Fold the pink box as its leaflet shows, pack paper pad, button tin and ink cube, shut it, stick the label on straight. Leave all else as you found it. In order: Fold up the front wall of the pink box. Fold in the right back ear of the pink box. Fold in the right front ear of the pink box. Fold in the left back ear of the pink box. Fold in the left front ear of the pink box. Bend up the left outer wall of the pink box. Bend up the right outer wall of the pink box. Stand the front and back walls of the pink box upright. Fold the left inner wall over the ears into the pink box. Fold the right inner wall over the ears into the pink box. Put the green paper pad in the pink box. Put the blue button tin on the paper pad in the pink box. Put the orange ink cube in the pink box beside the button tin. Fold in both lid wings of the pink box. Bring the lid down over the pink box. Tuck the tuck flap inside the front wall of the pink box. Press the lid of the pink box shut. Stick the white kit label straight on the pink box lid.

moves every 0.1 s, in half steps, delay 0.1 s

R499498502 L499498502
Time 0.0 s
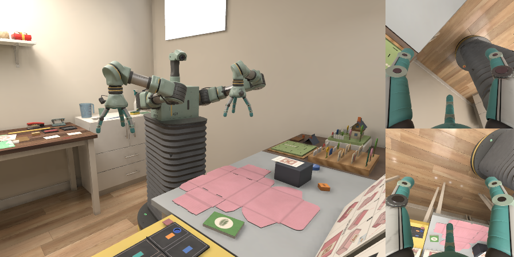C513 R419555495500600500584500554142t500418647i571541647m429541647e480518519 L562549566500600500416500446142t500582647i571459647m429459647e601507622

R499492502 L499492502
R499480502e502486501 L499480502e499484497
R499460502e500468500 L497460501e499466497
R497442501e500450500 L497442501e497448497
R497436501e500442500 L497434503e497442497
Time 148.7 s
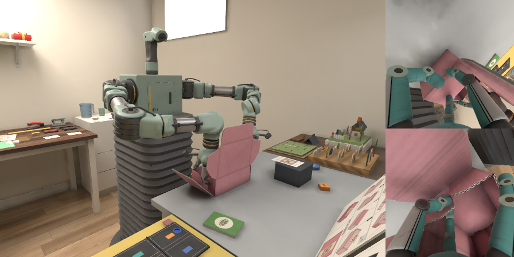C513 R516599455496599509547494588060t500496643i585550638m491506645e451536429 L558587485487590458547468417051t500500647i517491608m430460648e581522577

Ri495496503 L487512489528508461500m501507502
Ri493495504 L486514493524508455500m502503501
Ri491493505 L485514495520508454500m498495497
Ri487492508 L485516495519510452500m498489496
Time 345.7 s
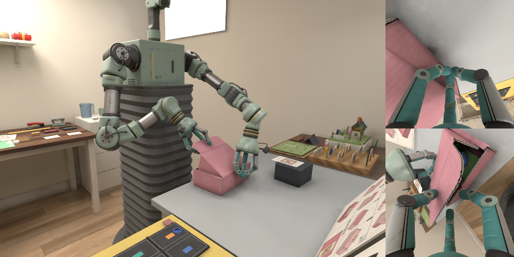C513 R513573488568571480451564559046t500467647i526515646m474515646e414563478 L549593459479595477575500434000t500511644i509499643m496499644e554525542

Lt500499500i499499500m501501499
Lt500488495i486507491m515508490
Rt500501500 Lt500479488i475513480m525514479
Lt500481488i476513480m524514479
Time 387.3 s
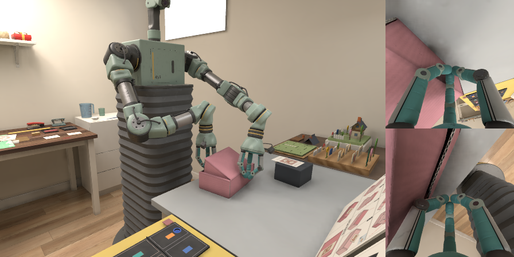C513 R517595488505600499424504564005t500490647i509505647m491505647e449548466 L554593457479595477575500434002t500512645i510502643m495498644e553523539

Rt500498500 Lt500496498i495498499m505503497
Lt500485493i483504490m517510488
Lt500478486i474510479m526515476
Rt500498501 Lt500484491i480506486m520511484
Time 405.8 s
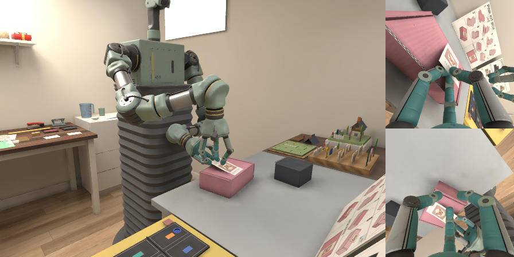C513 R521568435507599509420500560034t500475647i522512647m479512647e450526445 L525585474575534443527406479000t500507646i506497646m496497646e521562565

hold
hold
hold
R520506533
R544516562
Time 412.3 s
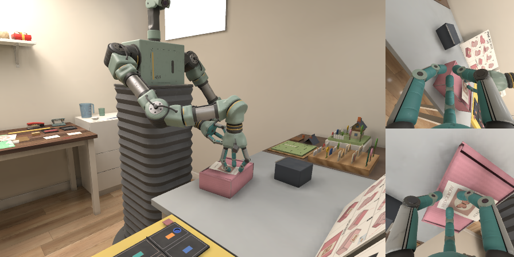C513 R542586462506599508420500560034t500475647i522512647m478513647e469534465 L542575520575535443528406479014t500515646i513492646m487492647e543554607

L422488403485488543500
L415490396484488547500
L413490396483488549500
L417492397483486549500
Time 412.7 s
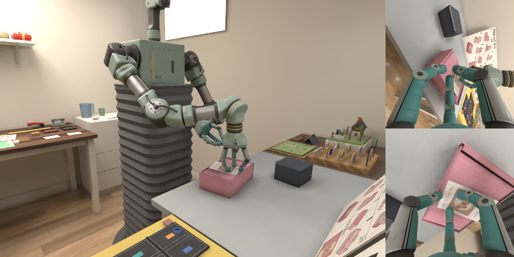C513 R542586462506599508420500560034t500475647i522512647m478513647e469533465 L532574507570545445547413488014t500515646i513492646m487492647e533561594

Ri503500501 L425494398482484551500e408524400
L435498399485482550500e415512403
L449500402487480550500
L461504404489478549500
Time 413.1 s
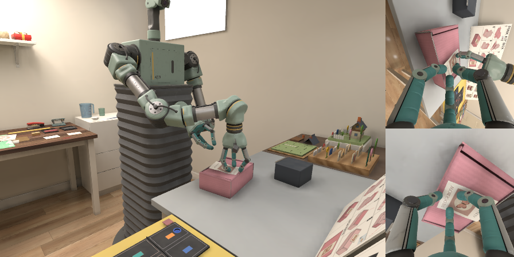C513 R542586462506599509420500560034t500475647i521512647m478513647e469534465 L520574491561558446569428500014t500515646i513492646m487492647e517566578

L473508408491476550500
L478512410492476548500
L483514409494476549500e475476415
L493518415494480542500e504470421
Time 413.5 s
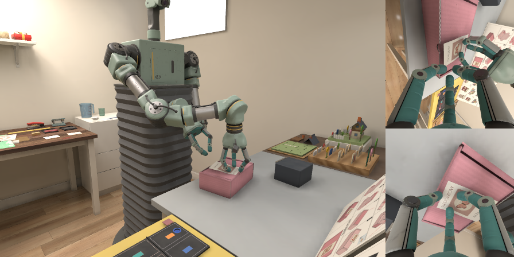C513 R542586462507599509420500560034t500475647i521513646m478513647e469533465 L514576474549572450586452515014t500515646i513492646m487492647e505564562

Ri504500501 L509524425495484532500e527470435
L523530440497490522500
L529534459
L528530476
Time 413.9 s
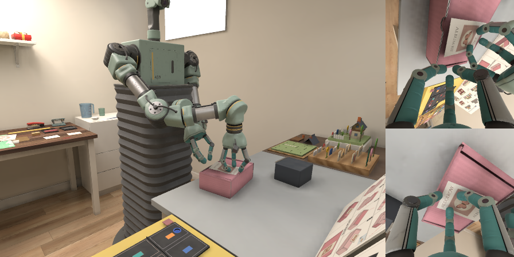C513 R542586462507599509420500560034t500475647i521513646m478513647e469534465 L514580464540578452592467523014t500515646i513492646m487492647e507561554

L522522493
L513512505
L509504510
Ri504500502 L507500511
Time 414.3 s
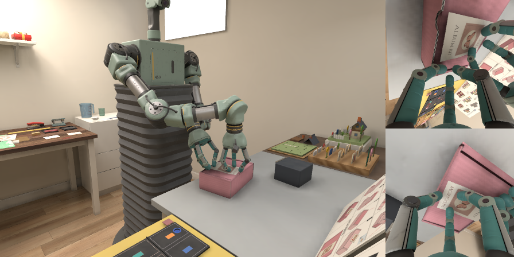C513 R542586462507599509420500560034t500475647i522513646m478513647e469534465 L518584461539579452592469524014t500515646i513492646m487492647e512560554

hold
Ri504500502
hold
hold
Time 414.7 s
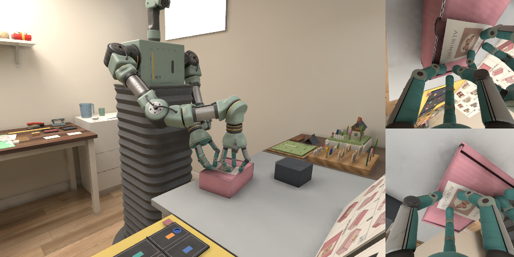C513 R542586462507599509420500560034t500475647i522512646m478513647e469534465 L519584462539579452592469524014t500515646i513492646m487492647e512560555

hold
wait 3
L501496504
hold
Ri505500502
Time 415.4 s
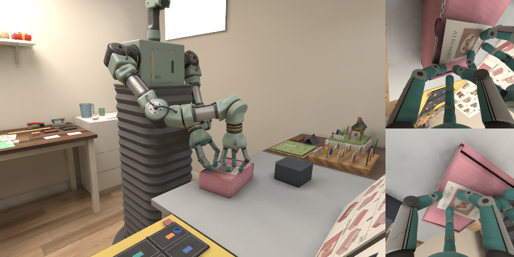C513 R542586462507599509420500560034t500475647i521512646m478513647e469534465 L519584462539579452592469524014t500515646i513492646m487492647e512560555

L499498502
hold
hold
R496496501
R496490501
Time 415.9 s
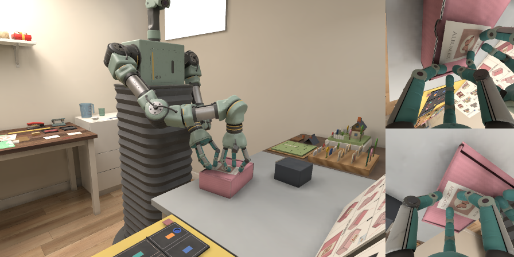C513 R542586462507599509420500560034t500475647i522512646m478513647e469534465 L519584462539579452592469524014t500515646i513492646m487492647e512560555

R496484499
R496482499
R497482501i499501500
Ri497500499
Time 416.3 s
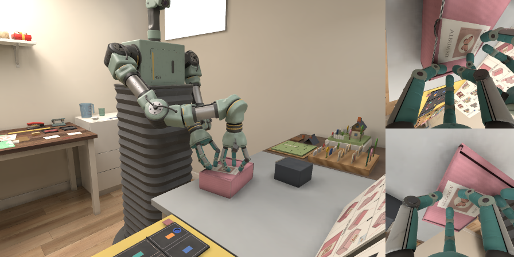C513 R542585462507599509420500560037t500475647i526512648m478513647e468533464 L519584462539579452592469524014t500515646i513492646m487492647e512560555

Ri496500499
Ri497500499
hold
hold
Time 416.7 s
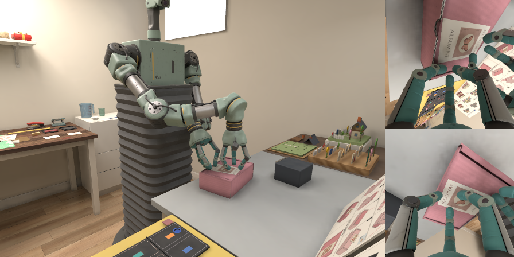C513 R542584462507599509420500560035t500475647i522513647m478513647e468533464 L519584462539579452592469524014t500515646i513492646m487492647e512560555

R503496503 L506492508
R509496503 L512488515
R513496505 L520488522
R515496505 L524492523
R515498505 L524498523
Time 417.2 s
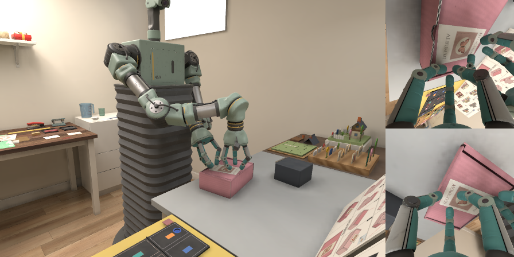C513 R543584462507599509420500560034t500475647i522513647m478513647e469532464 L521583464539579452592469524014t500515646i513492646m487492647e513561556

R513500505 L521500520
R508502503 L514504513
R503504503 L508506507
R499504502
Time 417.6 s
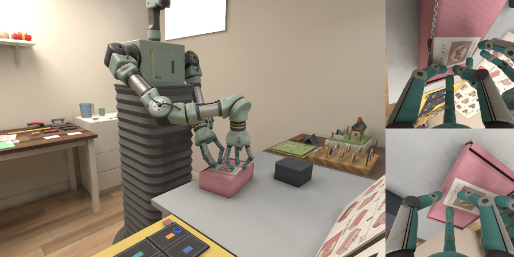C513 R546584462507599509420500560034t500475647i522513647m478513647e472531466 L524584467538579452592469524014t500515646i513492646m487492647e515561559

hold
hold
hold
hold
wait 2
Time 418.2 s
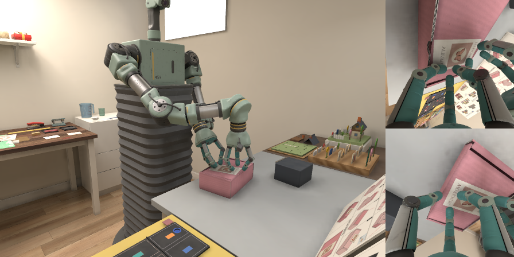C513 R546585462507599509420500560034t500475647i522513647m478513647e472531466 L524585467539579452592469524014t500515646i513492646m487492647e516561560

R495496502
hold
hold
R497496501
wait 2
R499498502 L499498502
L499500502
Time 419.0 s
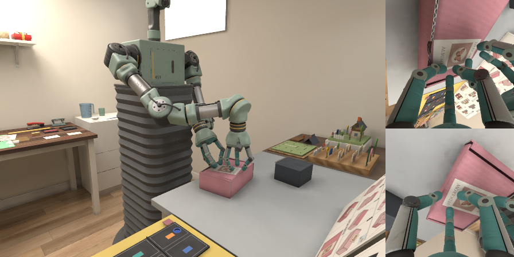C513 R545585462507599509420500560034t500475647i522513647m478513647e472532466 L524585467539579452592469524014t500515646i513492646m487492647e516561560

R497500501
R497502503 L499500502
hold
hold
hold
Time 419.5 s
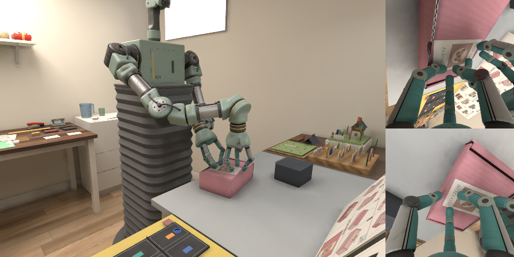C513 R545586463507599509420500560034t500475647i522513647m478513647e472532466 L525585467539579452592469524014t500515646i513492646m487492647e516561560

hold
L499498504
R497498501
L498498506
R496498499 L498498506
L498498506
R494496498 L500498506
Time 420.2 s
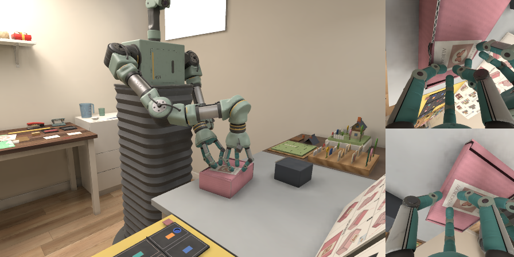C513 R545586462507599509420500560034t500475647i522513647m478513647e471532466 L525585467539579452592469524014t500515646i513492646m487492647e516562560

hold
L500498506
hold
hold
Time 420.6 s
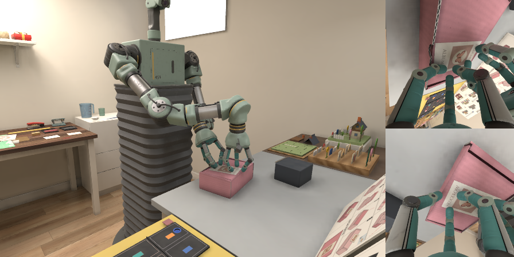C513 R545586462507599509420500560034t500475647i521513647m478513647e471532466 L525585468539579452592469524014t500515646i513492646m487492647e516562561

hold
R495498502497500497500
R495498502494500492500 L499500502
R493498502493500491500
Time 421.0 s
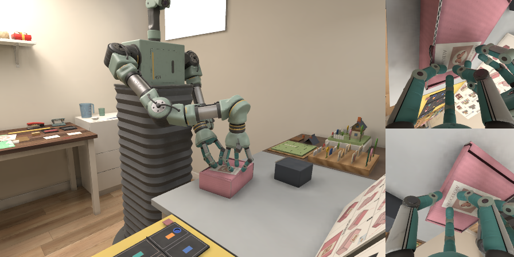C513 R545586462507599508420501560034t500475647i521513647m478513647e471532466 L525585468539579452592469524014t500515646i513492646m487492647e516562561

R495498502493500491500 L499500504
R495498502
R496498501 L498500506
R496498499499500497500i501500500 L500500506
